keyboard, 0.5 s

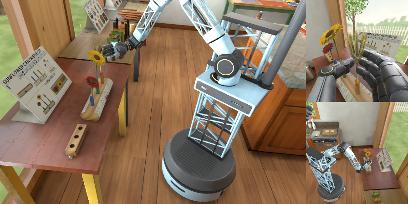R -274 636 1179, -73 16 -66, -66 8 75, 10, tips 0 -18 175, 30 15 178, 0 15 178, -30 8 177. Base. Camera 881, 4 63 77, 100 -7 0

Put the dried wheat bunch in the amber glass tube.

> a2 f33 w2 k1 l1 x9 thumb 0 -1 1 middle 0 -1 -1 ring 0 1 1
